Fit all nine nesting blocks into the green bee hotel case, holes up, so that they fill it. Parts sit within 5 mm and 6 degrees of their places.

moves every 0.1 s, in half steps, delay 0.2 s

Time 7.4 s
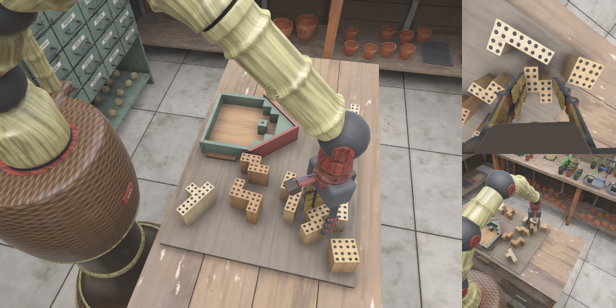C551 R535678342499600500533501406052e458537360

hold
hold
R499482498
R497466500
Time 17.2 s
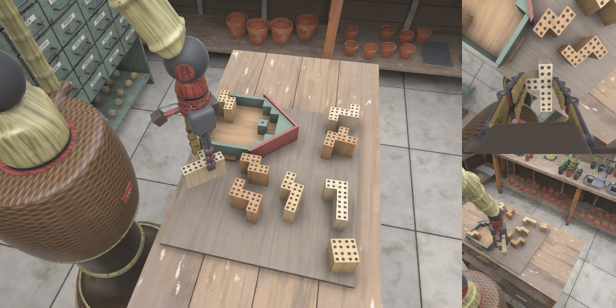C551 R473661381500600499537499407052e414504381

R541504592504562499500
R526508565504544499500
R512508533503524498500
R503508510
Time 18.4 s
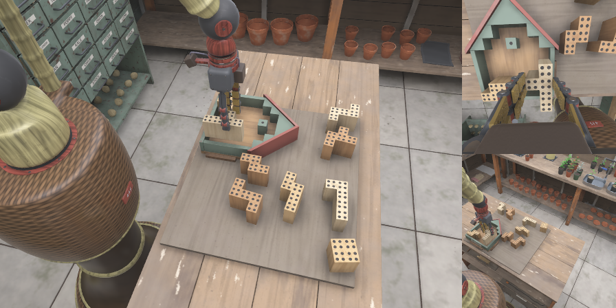C551 R486662410500600500475500403052e423508393

R498500497
R496506495
R495510496
R496510498
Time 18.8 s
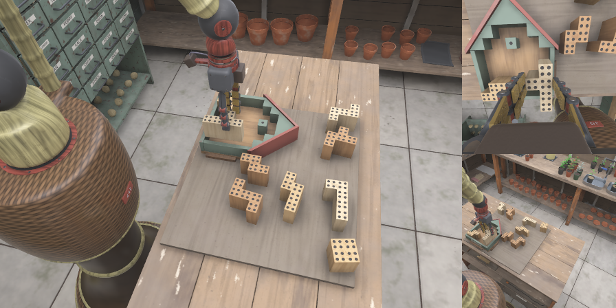C551 R486662409500600500475501403052e423508393

R497512500
R499516498
R496520498
R496524498
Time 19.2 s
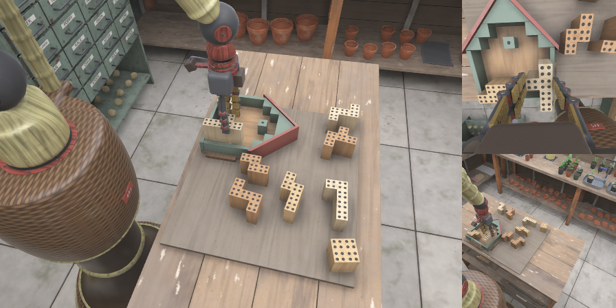C551 R485665409500600500475500403052e425510393

R496524498500502500500
R498522497
R498518497500500500500
R498512497500498500510
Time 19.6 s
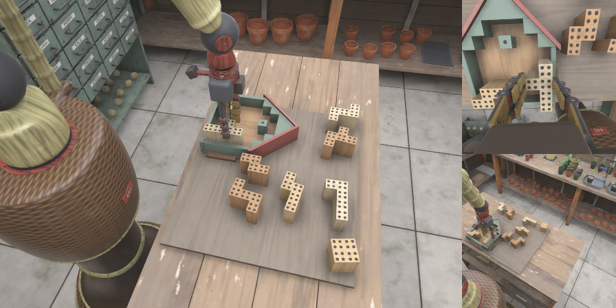C551 R485671409500600500474500403052e429513394

R497504500
hold
R496498498
hold
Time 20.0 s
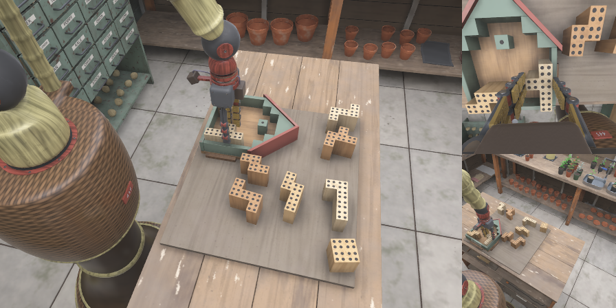C551 R485674409500600500475500403052e431515395

hold
hold
hold
R497482500500500500506
R499466498
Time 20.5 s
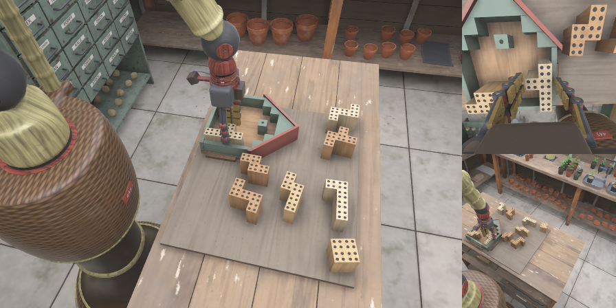C551 R485674409500600500475500403062e431515395

R501450494
R505448486
R522464466500498500500
R541488442500496500500
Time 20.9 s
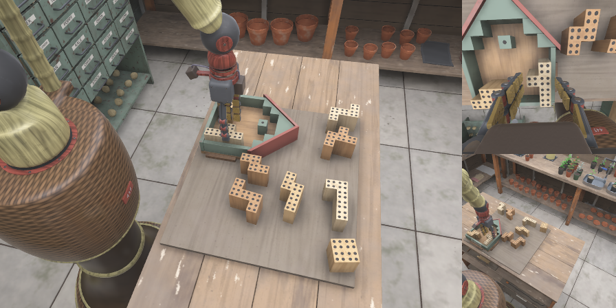C551 R485669409500600500475500403067e428512394

R562502416500494500500
R574504399500492500500
R577504390500492500500
R576506388497492500500
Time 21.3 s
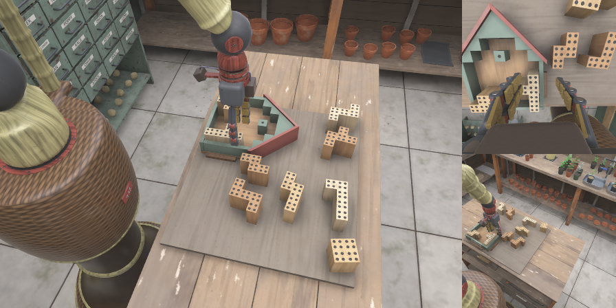C551 R493665398500600501478501403068e430512388

R577504390497492500500
R578504391499492498500
R580504390499492498500
R579506388498492497500
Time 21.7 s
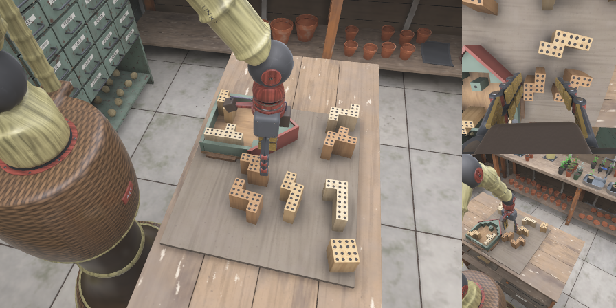C551 R510667375499600501483501401068e440518377

R582504389498490497500
R579504388499490498500
R580504390497492500500
R577506392496492498500
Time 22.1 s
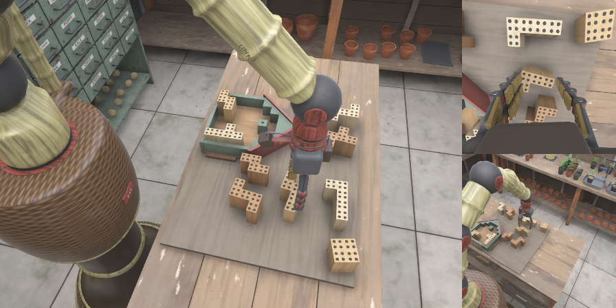C551 R527669352499600501490501401068e450527365

R570506403498492497500
R558504417499494498500
R538500447499496498500
R520498473
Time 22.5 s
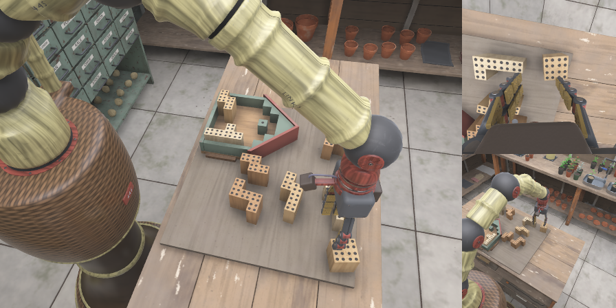C551 R543670329499600501496501400068e460540354

hold
R500496500
hold
hold
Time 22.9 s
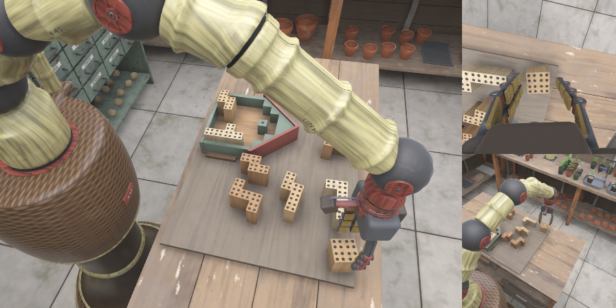C551 R549671321499600501497501400068e463546350

hold
hold
R498506501
R498516504
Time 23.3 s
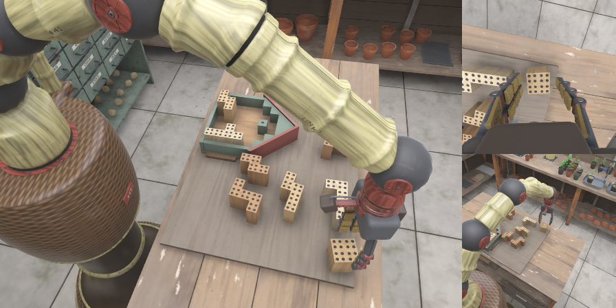C551 R549671322499600500497500400068e463546350

R498524504
R498524501500500500460
R497518500500500500460
R497508500500500500460
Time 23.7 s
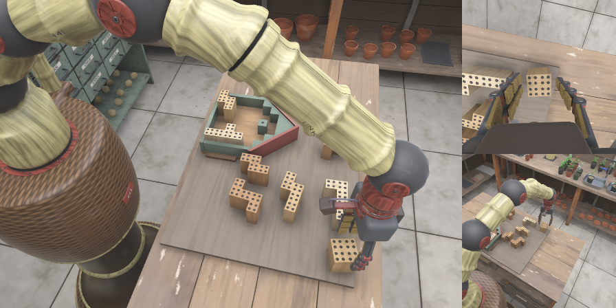C551 R550674322499600500497500400068e464548350

R497498500
hold
R496496501499500498460
R497498500500500500460
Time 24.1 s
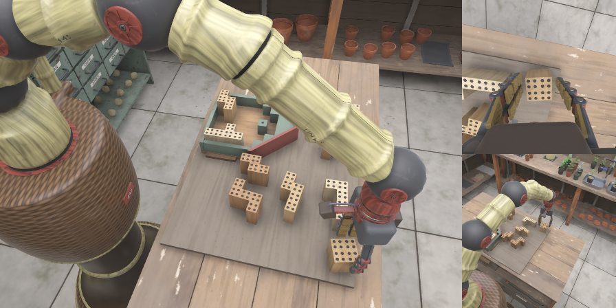C551 R550678322499600500497500400067e465550350

R498498501500500500460
R498498501500500500490
R498498501500500500490
R497498500502500499490
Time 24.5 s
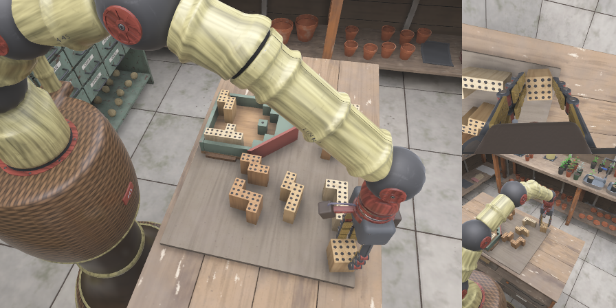C551 R549677322499600500497500400052e465550350

hold
hold
R498498501
R493490508500496500500
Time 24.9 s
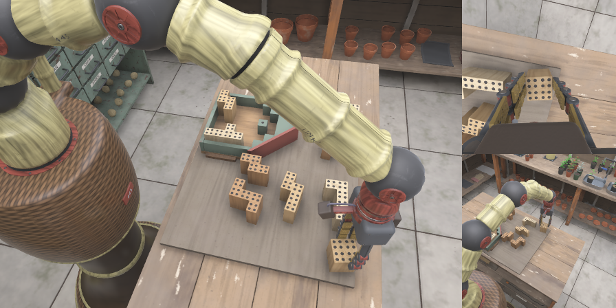C551 R549677322499600501497501400052e465550349

R484478519500492500500
R468450541499484498500
R448420567499474498500
R433400590500466500500
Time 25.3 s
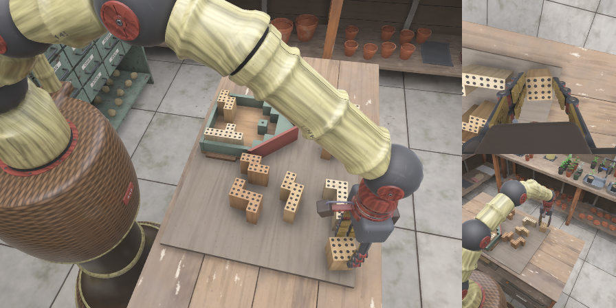C551 R548676324499600501500501400052e464548351

R424400602501462502500
R424420605502460503500
R424448605501460504500
R424474605501460504500
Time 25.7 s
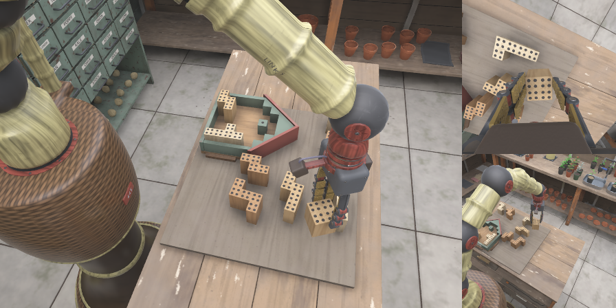C551 R536658341501600500522499403052e451527361

R422490606501458502500
R421498604501458502500
R418500604501458502500
R421500604501458502500
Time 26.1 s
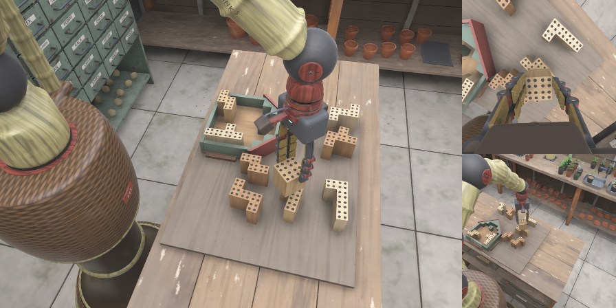C551 R520652363500600499550499413052e438515372

R421502604503460500500
R422502603504460502500
R421502604502458503500
R421500604501458502500
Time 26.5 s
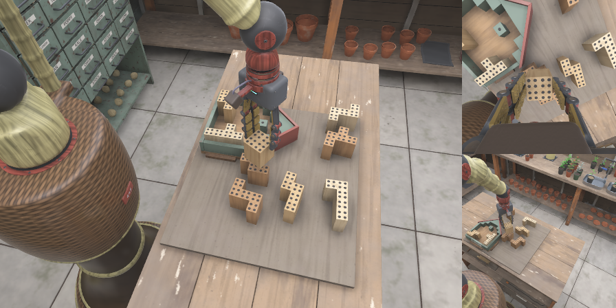C551 R504652385501600499573499432052e428509382

R421500604501458502500
R426500595503462500500
R437500582503468500500
R454500559503476500500
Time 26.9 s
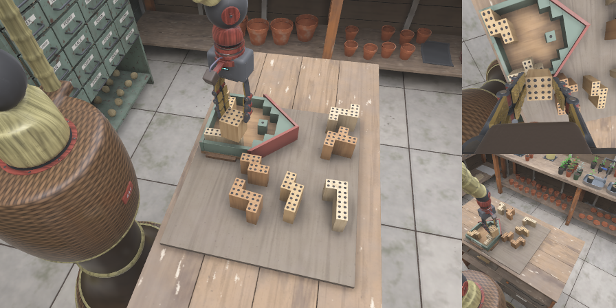C551 R488653407500600499590499457052e418505391

R475502534501486502500
R491502514501494502500
R495502504501498502500
R497500500
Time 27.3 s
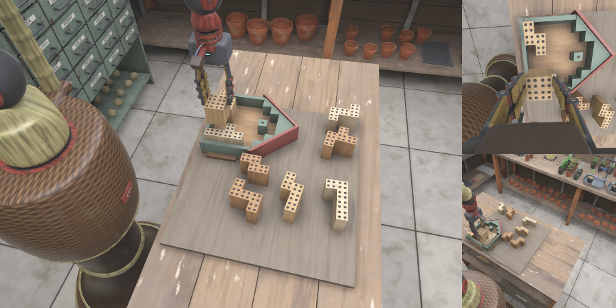C551 R478654421500600500596499473052e414504396

R496500498
hold
R497498500
R499498498
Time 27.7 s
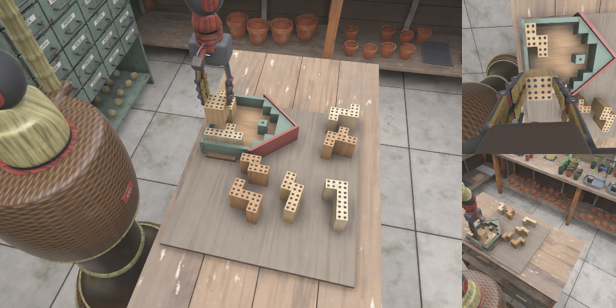C551 R478655421500600500597500474052e414505396

hold
hold
hold
R497502500
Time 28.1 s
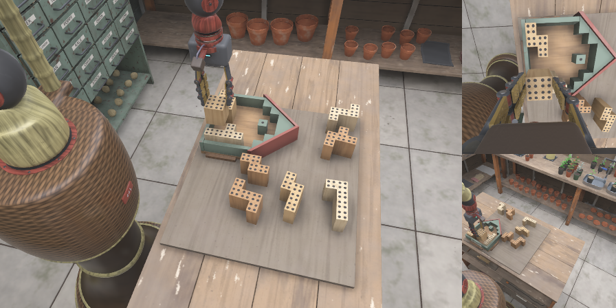C551 R478655421500600500597500474052e415505396

R497510500
R497514500
R499512498
R498512497
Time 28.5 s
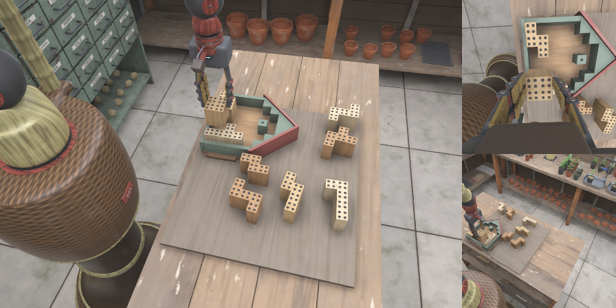C551 R478657421500600500597500474052e416506397

R496516498
R496530498
R499540498
R498546497
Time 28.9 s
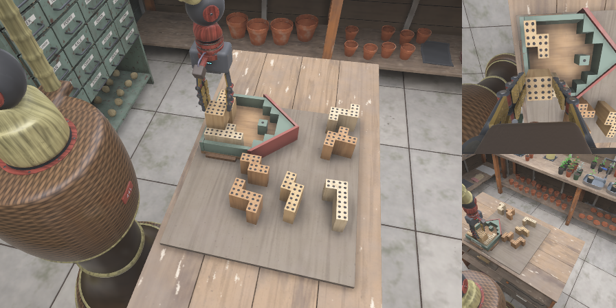C551 R478661421500600500597500474052e418507398

R498542497
R496532498
R496522498500500500510
R496510498
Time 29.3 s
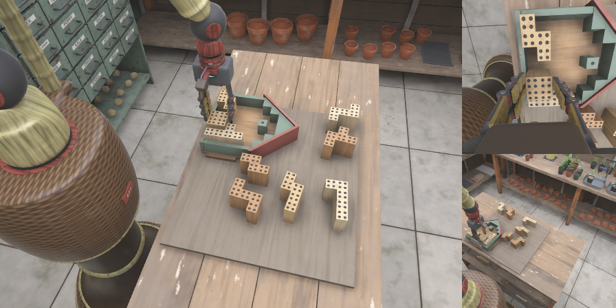C551 R478671421499600500597501474052e424512400

R498502497
R499498498
Re513496508
hold
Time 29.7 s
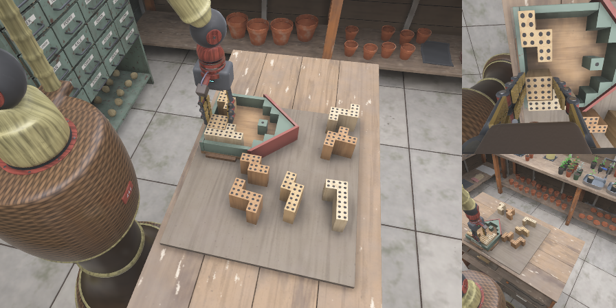C551 R478674421499600500597501474056e427514401

hold
hold
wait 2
R496482498
R498468497
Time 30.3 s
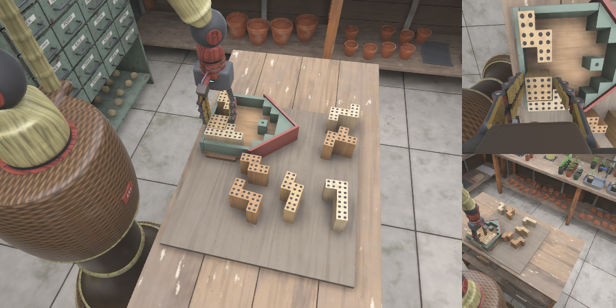C551 R478674421499600500597501474063e427514401

R499458496502498499500
R501460492500492500479
R512474476500476500500
R529490458500458500500
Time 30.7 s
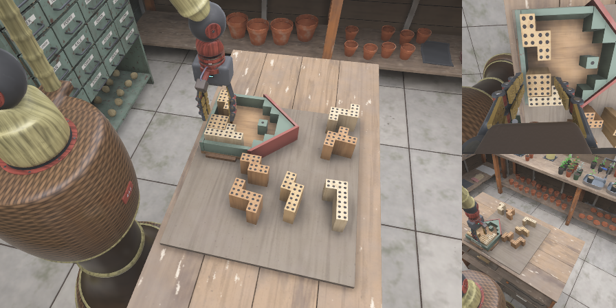C551 R478669421500600500597500475063e424511400

R542502436500436500500
R552506419499420498500
R556506411499412498500
R556504408499408498500
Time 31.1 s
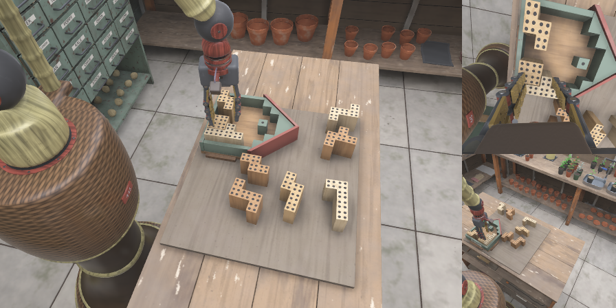C551 R483666413499600501600501504050e426511395

R559502408499406498500
R557504410499408498500
R554506415499416498500
R545504426498426497500
